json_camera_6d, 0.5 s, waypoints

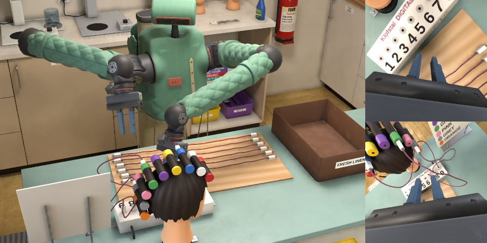R -179 30 1640, 11 99 -5, -98 12 15, 23. L -50 184 1824, -14 98 17, -74 -21 64, 23. Base. Camera 1210, 0 -85 -52
{"right": {"position": [-0.179, 0.030, 1.640], "rotation": [-0.154, -0.028, -0.988, -0.981, 0.120, 0.150], "gripper": 0.023}, "left": {"position": [-0.050, 0.184, 1.824], "rotation": [-0.662, 0.037, -0.749, -0.737, -0.213, 0.641], "gripper": 0.023}, "base": [0.000, 0.000, 0.000]}

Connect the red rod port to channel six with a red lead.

{"right": {"position": [-0.214, 0.005, 1.758], "rotation": [-0.497, -0.094, -0.863, -0.843, -0.185, 0.505], "gripper": 0.023}, "left": {"position": [0.061, 0.147, 1.888], "rotation": [-0.836, 0.429, -0.342, -0.495, -0.321, 0.808], "gripper": 0.023}, "base": [0.000, 0.000, 0.000]}
